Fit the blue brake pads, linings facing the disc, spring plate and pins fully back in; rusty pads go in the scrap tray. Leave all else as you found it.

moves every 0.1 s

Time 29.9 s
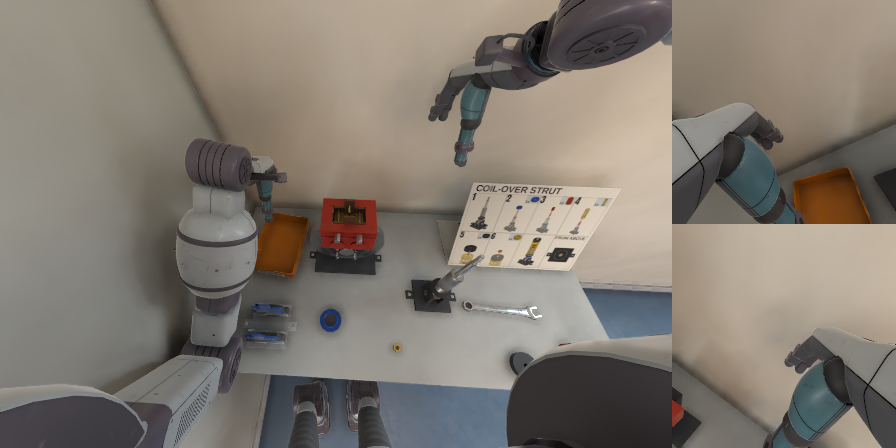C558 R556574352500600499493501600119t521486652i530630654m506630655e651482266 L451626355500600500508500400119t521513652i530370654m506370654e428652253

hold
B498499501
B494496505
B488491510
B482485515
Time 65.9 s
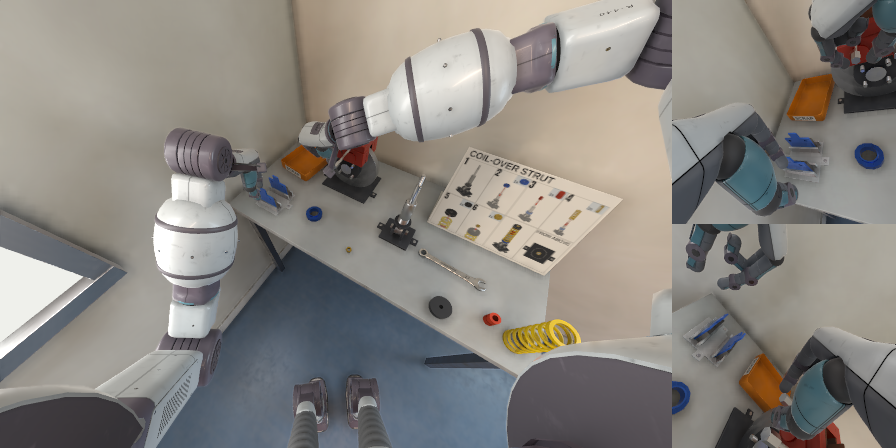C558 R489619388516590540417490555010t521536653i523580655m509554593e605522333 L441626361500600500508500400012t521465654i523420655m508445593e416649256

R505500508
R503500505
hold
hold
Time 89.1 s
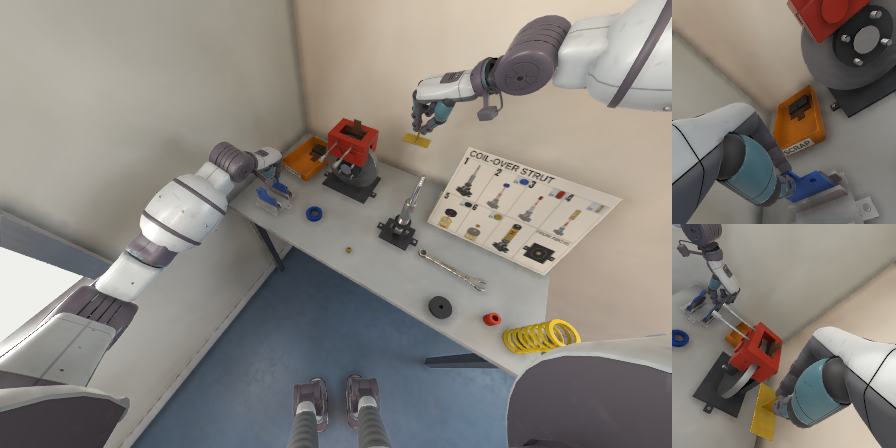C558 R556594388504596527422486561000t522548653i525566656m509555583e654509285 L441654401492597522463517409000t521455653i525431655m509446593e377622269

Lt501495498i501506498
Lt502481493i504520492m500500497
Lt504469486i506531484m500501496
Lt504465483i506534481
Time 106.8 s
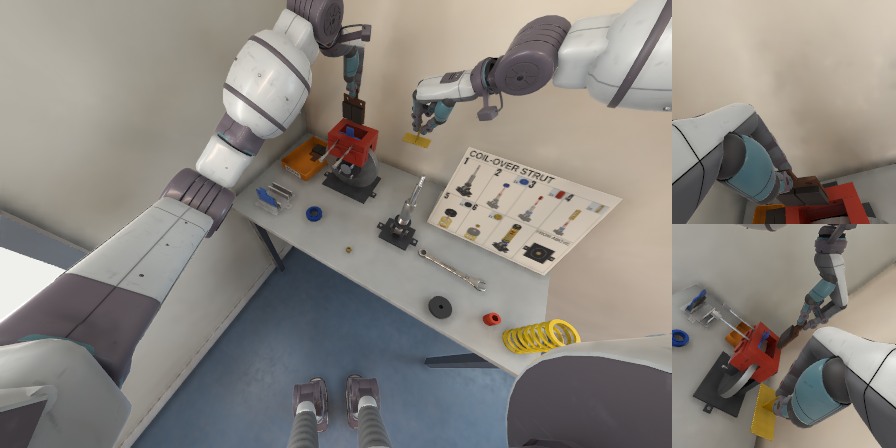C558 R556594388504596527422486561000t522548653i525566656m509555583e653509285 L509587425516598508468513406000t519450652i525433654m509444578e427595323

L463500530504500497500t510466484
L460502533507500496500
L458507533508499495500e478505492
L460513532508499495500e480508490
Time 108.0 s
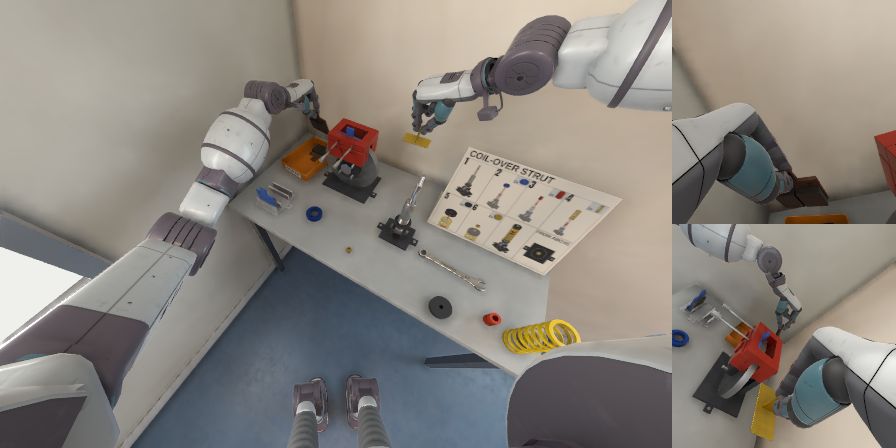C558 R556594388504596527422486561000t522548653i525566656m509555583e654509284 L477624453532588536474544414000t519450653i525433654m509444578e414612308

L490549506507499495500
L492544504506499496500t512466483i506532483
L495531503505500498500
L497520501504500499500
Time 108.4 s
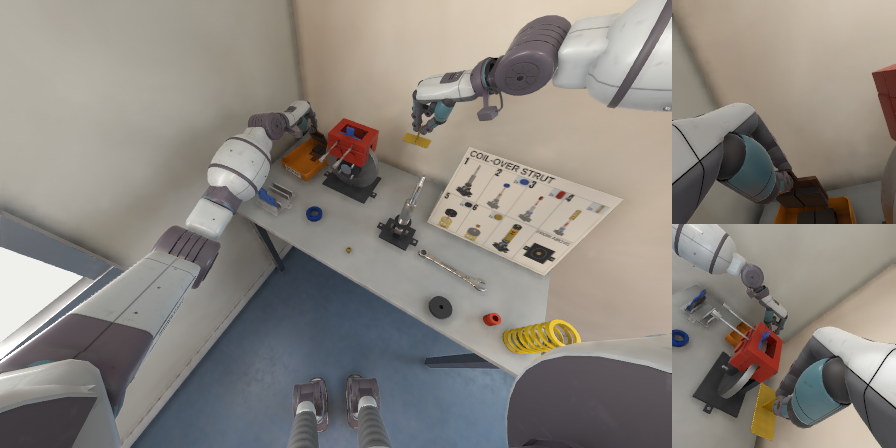C558 R556594388504596526422487561000t522548653i525566656m509555583e654509284 L474639455535584542477551417000t520450652i525433654m509444578e415618303

L499508500
L500503499
hold
hold
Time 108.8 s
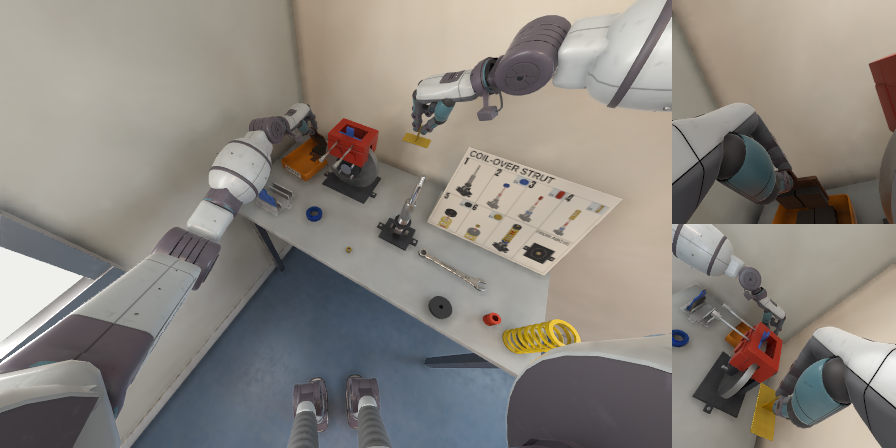C558 R556594388504596527422486561000t522548653i525566656m509555583e654509285 L474641455536583543477553418000t520450652i525433654m509444578e415619302

hold
L500504500
L500510499t513466484
L499520498
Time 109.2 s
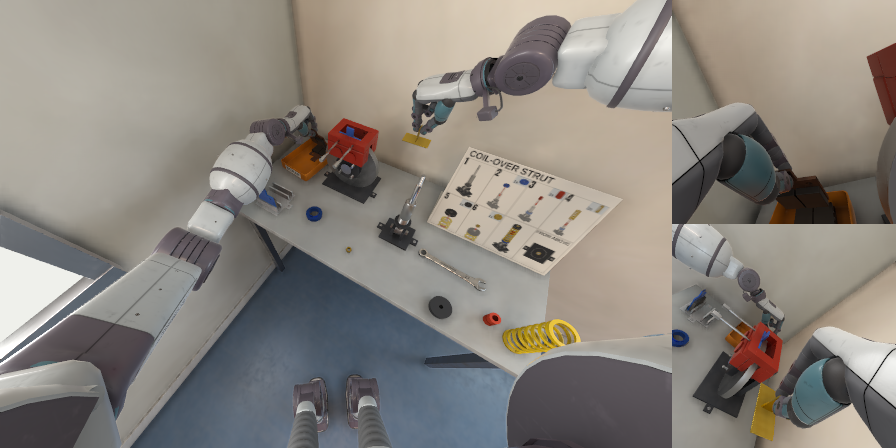C558 R556595388504596526422487561000t522548653i525566656m509555583e654509285 L474644455536583543477553418000t520450652i525433654m509444578e415619302

L498526498
L499523499
L500516499
L500507500
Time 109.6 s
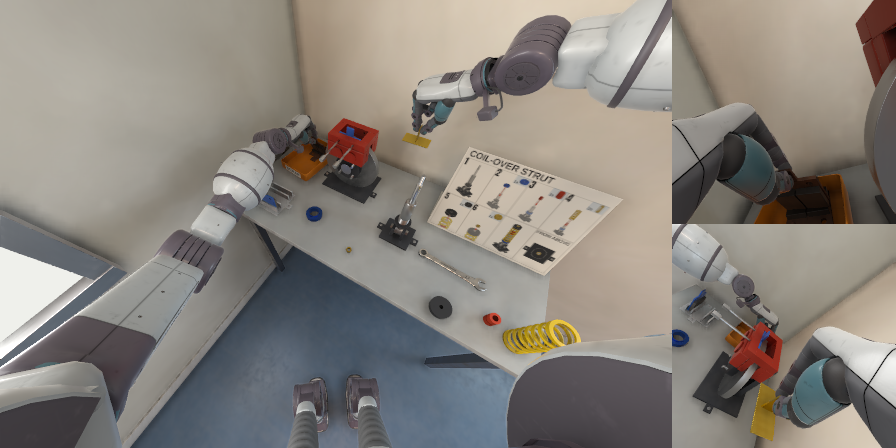C558 R556594388504596526422487561000t522548653i525566656m509555583e654509284 L474653454536583544477553418000t520450652i525433654m509444578e416620301

hold
hold
hold
hold
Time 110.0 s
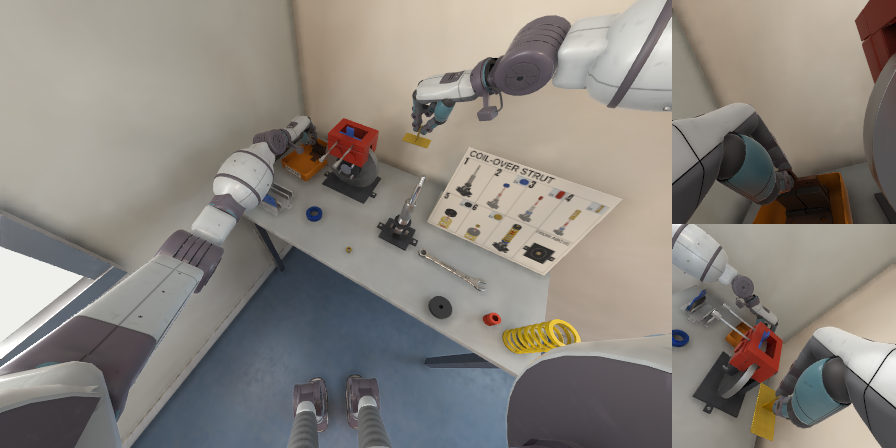C558 R556595388504596527422486561000t522548653i525566656m509555583e654509285 L473653455536583543477553418000t520450652i525433654m509444578e416620301

L498502499499500500500t507482493i502517493
L495504498498500501500t499500500i500501500
L492508494495500503500t500501500i500499500
L491512490494500504500
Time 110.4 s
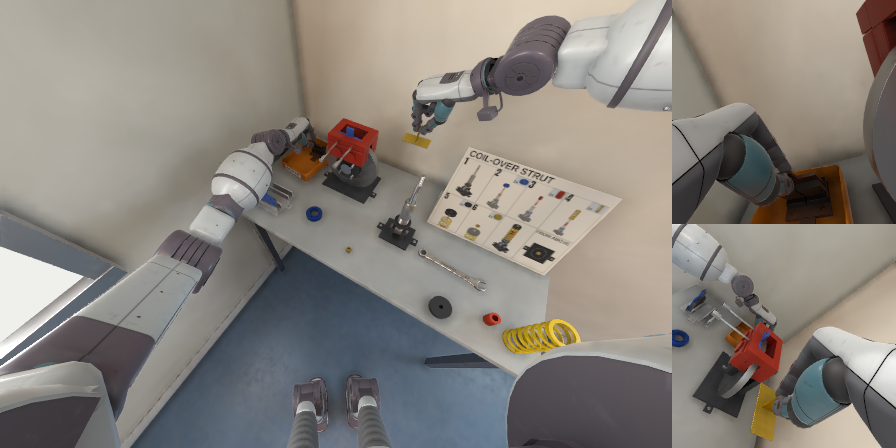C558 R556595388504596527422486561000t522548653i525566656m509555583e654509285 L471655453534585540476549416000t519453653i525431655m509444578e415620301

L491516488493500504500t501499499i500499499
L492519488494500503500t501500499
L493519490495500503500t501503499i500496499m500500501
L494520490496500503500t502508500i499491500m500500502
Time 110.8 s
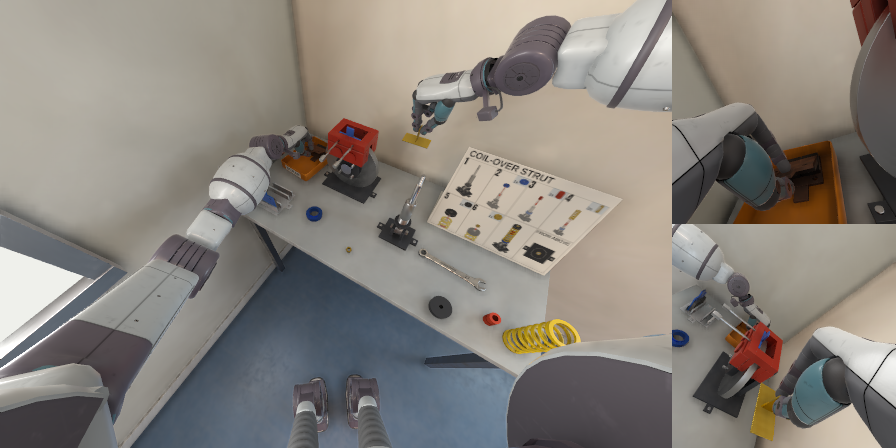C558 R556595388504596526422486561000t522548653i525566656m509555583e654509285 L468663448530590533474541412002t519458653i525427654m509444579e413621299

L493517488496500502500t503510500i498487500m500501508
L492514486497500502500t503510500i498488500m500501506
L492510486497500501500t502506500i499496500m500501509
L493508489498500501500t500501500i500502500m500500506
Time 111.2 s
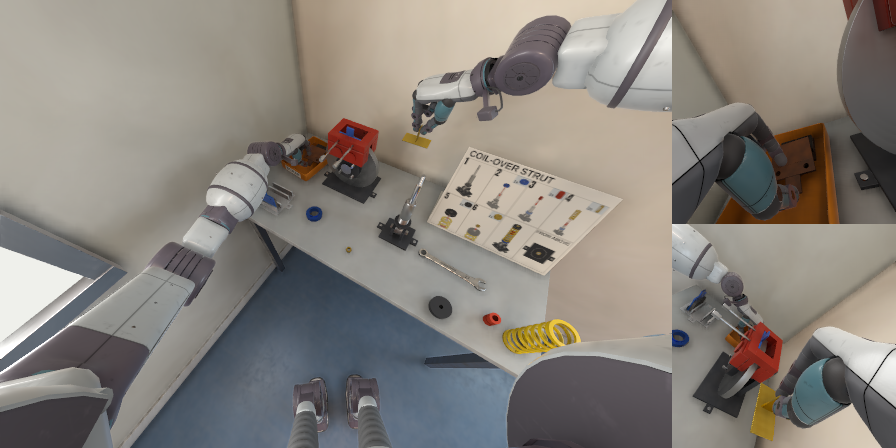C558 R556595388504596526422486561000t522548653i525566656m509555583e654509285 L465669442528591529474537411017t522468653i523416654m509446587e411624295

L496503494t499498501m500500506
Lt499497500
Lm500500503
Li500500501
hold
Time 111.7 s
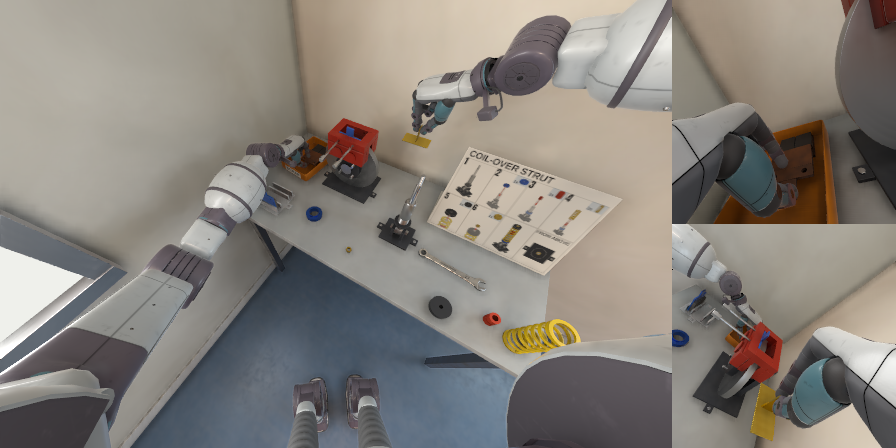C558 R556595388504596527422486561000t522548653i525566656m509555583e654509285 L464669442527592529473536411013t521465653i523418654m509446592e409624294

L500497500t500506500i499495500
L499492499499500501500t500511500i499492499e494496502
L498481498497500502500t500513500i499491499
L497468496495500503500t500507500i499494500
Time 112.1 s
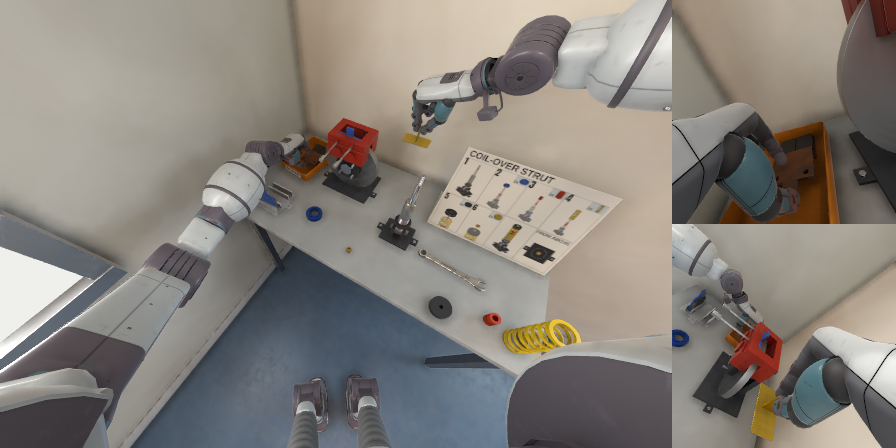C558 R556594388504596526422487561000t522548653i525566656m509555583e654509285 L464666441526592528473534410025t521474653i522411654m509446593e408623295

L495463491494497503500t500502500
L490468482493491504500t500499500
L486479473492484505500
L482484469492478505500t500499500
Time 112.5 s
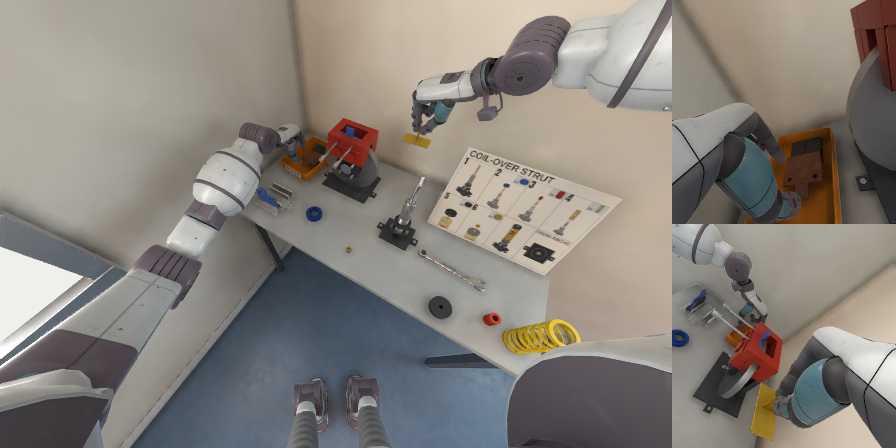C558 R556595388504596526422486561000t522548653i525566656m509555583e654509285 L461655436520595522479526406029t521476653i522408655m509446593e404623292

L481487467493475505500
L481490466493474506500
L481490466492474506500
L480490467492474506500
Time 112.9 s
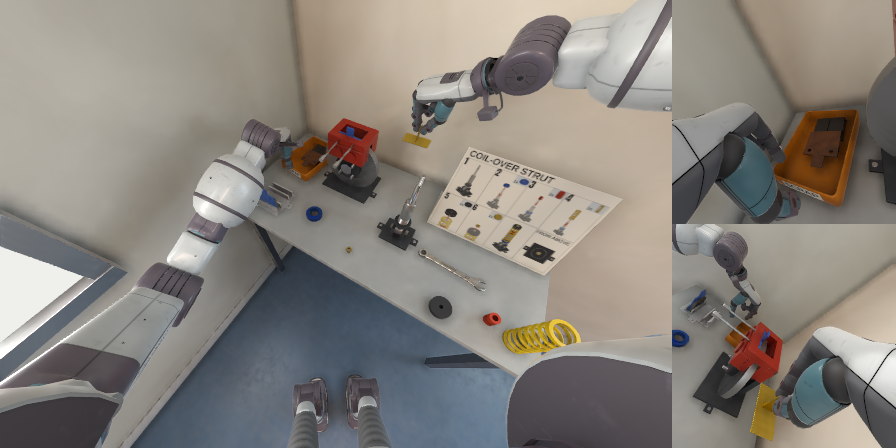C558 R556594388504596526422486561000t522548653i525566656m509555583e654509285 L453650422508598518511517402028t521476653i522408655m509446593e405630285

L480490467492475506500
L481491466492475506500
L481491467492474506500e508502502
L481491467492474506500
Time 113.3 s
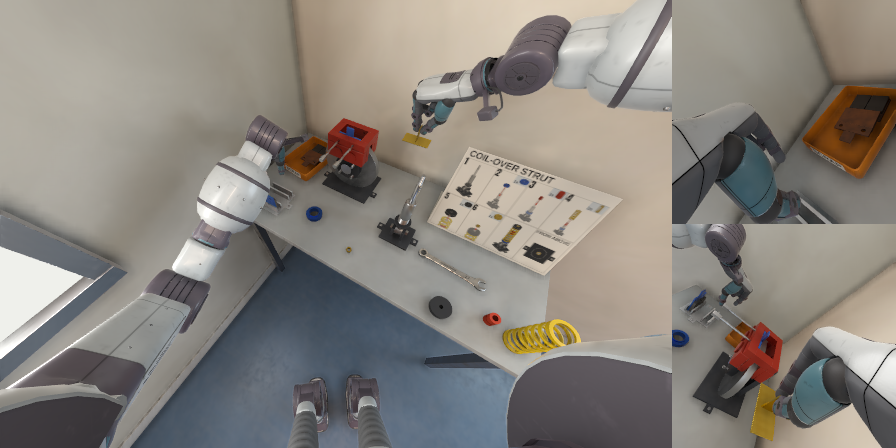C558 R556594388504596526422486561000t522548653i525566656m509555583e654509285 L445645408497600509543509410028t521476653i522408655m509446593e408632283

L480492467491475506500
L480493467491475506500
L484496473492477505500
L489501481493483504500
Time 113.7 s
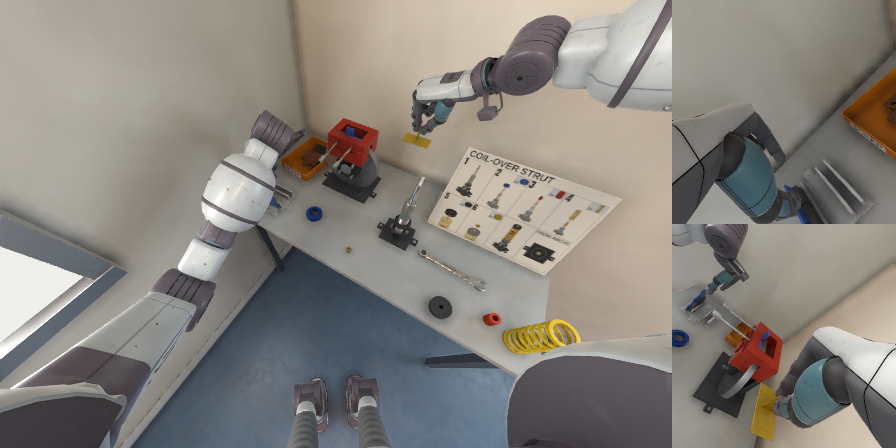C558 R556594388504596526422486561000t522548653i525566656m509555583e654509285 L436642395489599497571505430028t521476653i522408655m509446593e411633284

L492506488494487504500
L494507492496489503500e529511499
L495508492497490503500e552521492
L496511491496491502500e553520490
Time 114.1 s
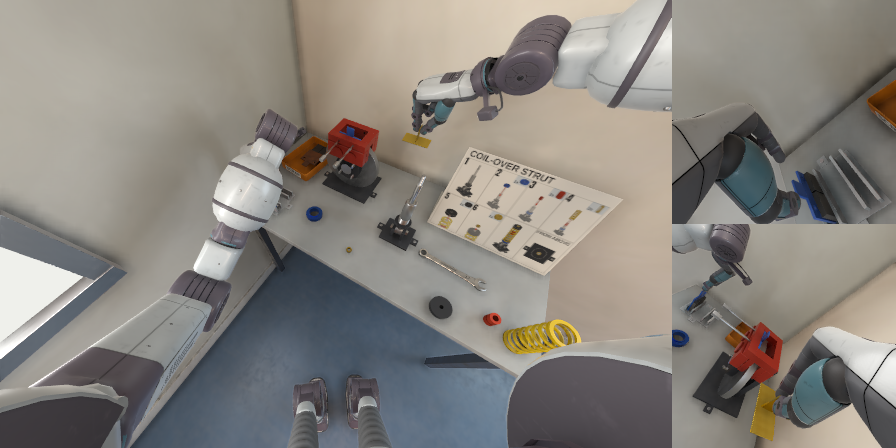C558 R557594388504596526422487561000t522548653i525566656m509555583e654509284 L433644389488599488584504446028t521476653i522408655m509446593e422637283

L497510493497493503500e535510494
L498506497498496502500
hold
hold
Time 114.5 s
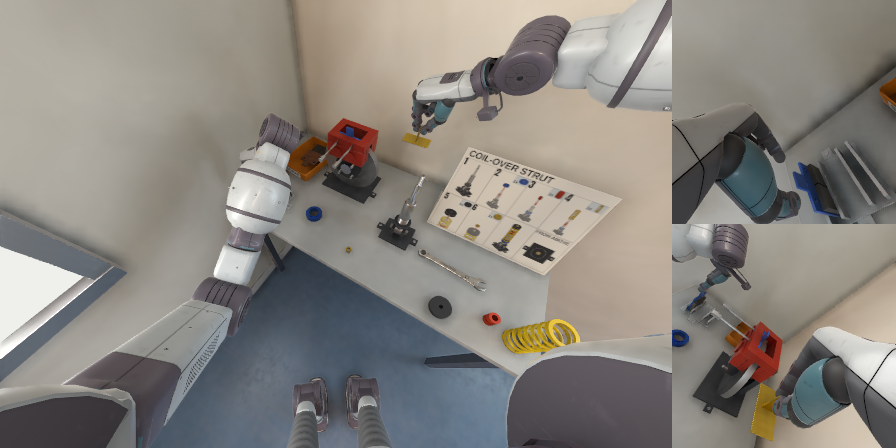C558 R556595388504596527422486561000t522548653i525566656m509555583e654509285 L431647387487598484587504451028t521476653i522408655m509446593e431640282

hold
L501503500i500501500
L501508500t500496500i500504500
L500515500i501505500
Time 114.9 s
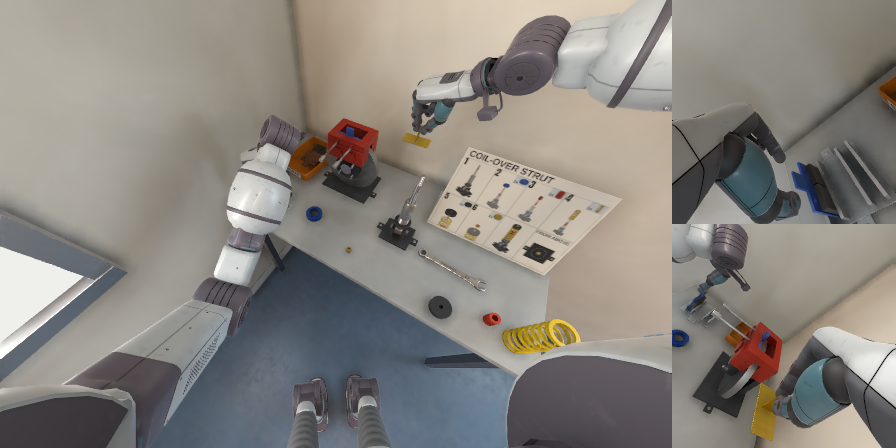C558 R556595388504596527422486561000t522548653i525566656m509555583e653509285 L432648387486598484587504451027t521475653i522409655m509446593e431640281

L499519500t500496500
L499518500t500496500i501505500
L500512501i500504500
L500505501t500497500i500504500
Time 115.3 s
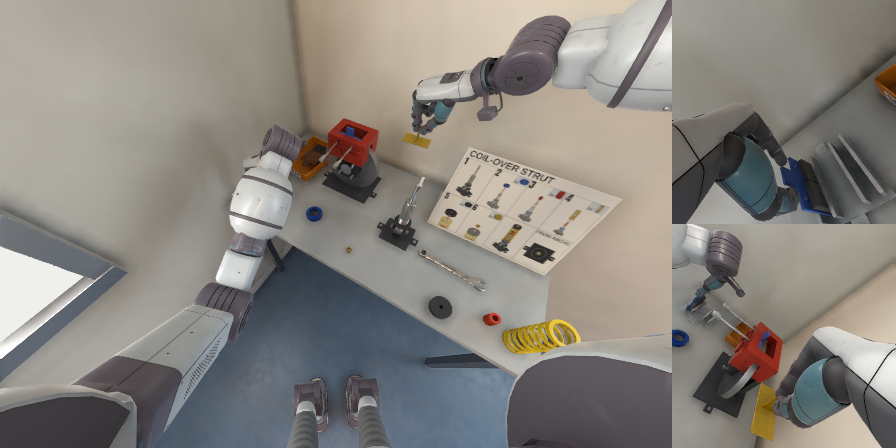C558 R556594388504596527422487561000t522548653i525566656m509555583e654509285 L431655387486598484587504451019t522470653i523415655m509446593e432642279

L500502500t500497500i500504500
Lt500496500i501504500
Li501504500
Lt500496500i501504500
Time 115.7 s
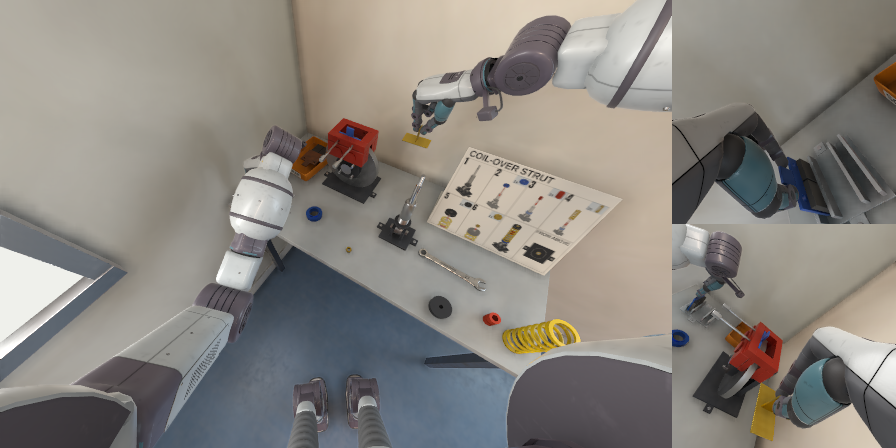C558 R556595388504596527422486561000t522548653i525566656m509555583e654509285 L431655387486598484587504451013t522466653i524420655m509446593e432642279

Lt500496500i500504500
Lt500501500i499500500
Lt501493498i501508498m500500498
Lt501484496i502516495m500501496
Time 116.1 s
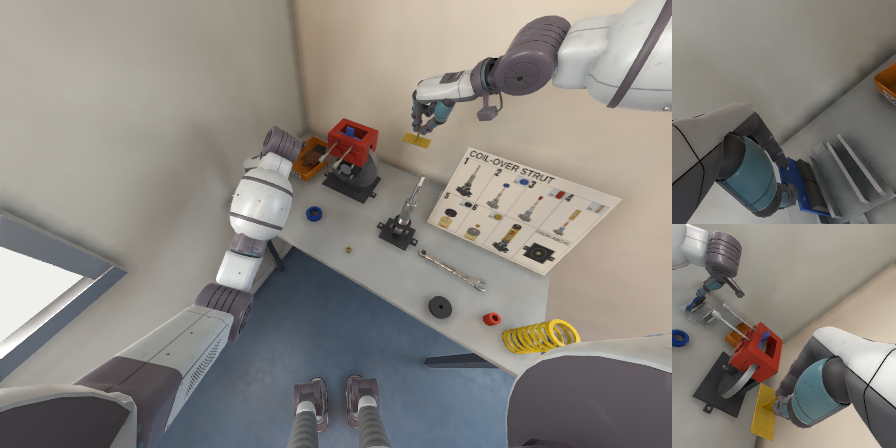C558 R556595388504596527422486561000t522548653i525566656m509555583e654509285 L431655387486598484587504451011t522465653i523422655m509446593e432642279

Lt502477493i504522492
Lm500500496
L500496500t502477493i504522492m500500496
L500490500m500500496
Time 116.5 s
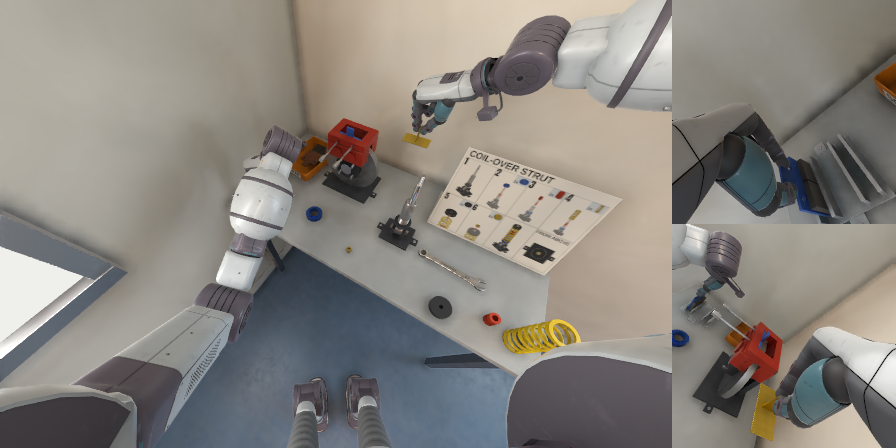C558 R556595388504596526422487561000t522548653i525566656m509555583e654509285 L431655387486598484587504451009t521464653i524423654m509446587e432642278

L500479500m500500496
L501469501500501500500i503521493m500500496
L507459503501507499500
L517456505502517497500t503477493m500500496
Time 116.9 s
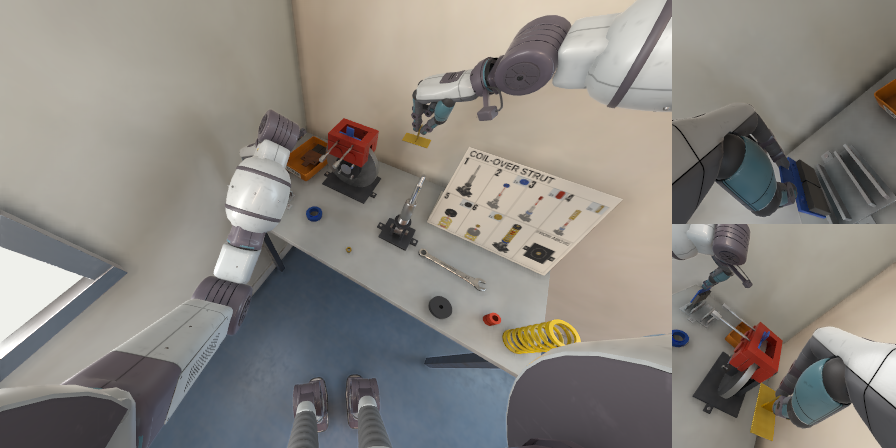C558 R556594388504596527422486561000t522548653i525566656m509555583e654509285 L432644388486598485585504448008t521463653i524423655m509446583e431640282

L525455507503525496500
L528455508504529495500
L528454509504530495500i503522492m500498498
L527455509504531495500e491491512
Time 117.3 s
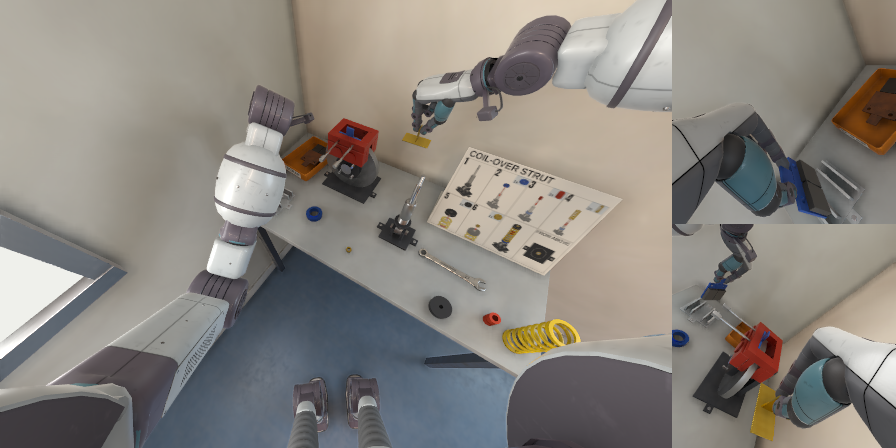C558 R556595388504596527422486561000t522548653i525566656m509555583e654509285 L444624392488599496557503418009t521463653i524423655m509445579e429637285

L527455509504530494500e474483517
L527455509504530494500e460475520
L526455509504530494500e466474520
L526457509504531494500
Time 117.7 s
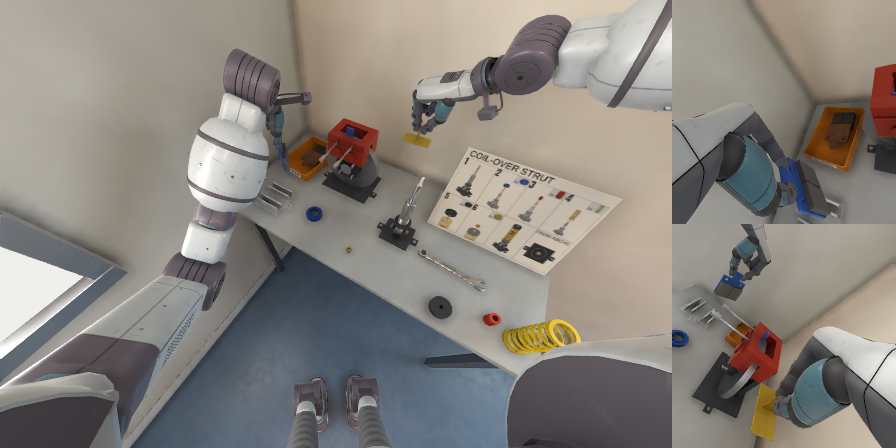C558 R556594388504596527422486561000t522548653i525566656m509555583e654509285 L455607396494600505518506402009t521463653i524423655m509444579e418628293

L527462508504531495500
L528467509506530497500
L527473509507530499500
L526479508508530500500
